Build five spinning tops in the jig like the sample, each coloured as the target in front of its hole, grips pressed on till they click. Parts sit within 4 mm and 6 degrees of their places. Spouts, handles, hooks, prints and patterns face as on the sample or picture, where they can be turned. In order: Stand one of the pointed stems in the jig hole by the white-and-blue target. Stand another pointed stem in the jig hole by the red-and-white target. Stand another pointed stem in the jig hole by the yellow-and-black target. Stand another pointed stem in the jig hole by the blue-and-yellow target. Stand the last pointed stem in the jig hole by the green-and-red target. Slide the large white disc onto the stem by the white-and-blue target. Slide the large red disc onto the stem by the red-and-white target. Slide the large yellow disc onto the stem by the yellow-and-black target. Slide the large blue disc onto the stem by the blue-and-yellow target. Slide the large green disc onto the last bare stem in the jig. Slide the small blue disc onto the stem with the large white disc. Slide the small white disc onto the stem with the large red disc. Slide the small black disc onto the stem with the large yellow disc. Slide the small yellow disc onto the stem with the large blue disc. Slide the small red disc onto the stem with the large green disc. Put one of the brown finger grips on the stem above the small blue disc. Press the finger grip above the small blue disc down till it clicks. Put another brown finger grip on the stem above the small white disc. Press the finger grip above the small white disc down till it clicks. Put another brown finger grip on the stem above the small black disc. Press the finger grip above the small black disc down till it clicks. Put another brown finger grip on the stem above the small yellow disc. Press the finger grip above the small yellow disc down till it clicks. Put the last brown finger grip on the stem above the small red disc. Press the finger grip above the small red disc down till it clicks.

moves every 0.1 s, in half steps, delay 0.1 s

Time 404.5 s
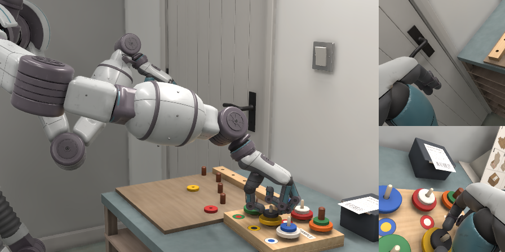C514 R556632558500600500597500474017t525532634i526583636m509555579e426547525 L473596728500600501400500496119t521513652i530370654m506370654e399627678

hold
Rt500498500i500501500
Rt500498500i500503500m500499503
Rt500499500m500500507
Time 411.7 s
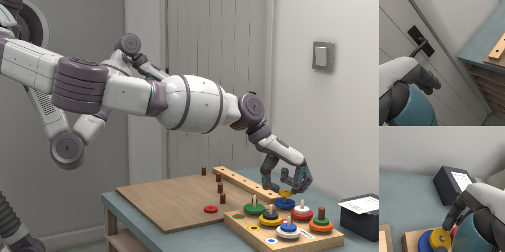C514 R569629585500600500597500474017t524532634i526583636m509556579e442549542 L473596728500600501400500496119t521513652i530370654m506370654e398626678

R500516500t500502499i500498499
R500506500t500499500i500501500
R500502500
Rt500498500i500501500
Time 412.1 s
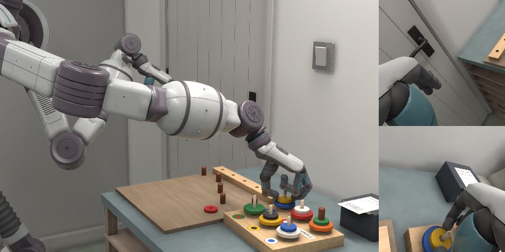C514 R569633586500600500597500474018t524532634i526583635m509556579e442551542 L473596728500600501400500496119t521513652i530370654m506370654e398626678

Rt500498500i500502500
Ri500503500m500499503
R500498498m500499507
R500484500m500500507
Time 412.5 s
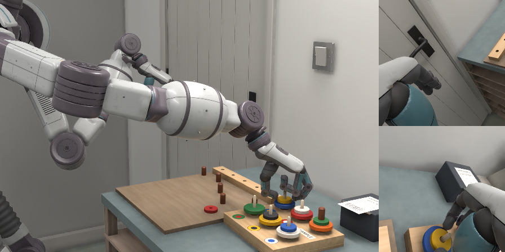C514 R569633586500600500597500474021t524529634i526586636m509555580e442551542 L473596728500600501400500496119t521513652i530370654m506370654e398626678

R498468500t500501500m500500508
R482450501m500500507e489470478
R460446505m500499506
R430466507
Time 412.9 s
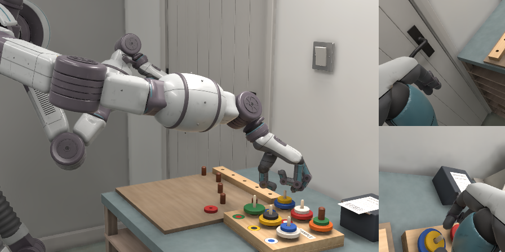C514 R566625586500600500597500474020t524530634i526587636m509555591e441548540 L473597728500600500400500496119t521513652i530370654m506370654e398627678

R406496510
R393516512
R393524512502500502500
R395530512
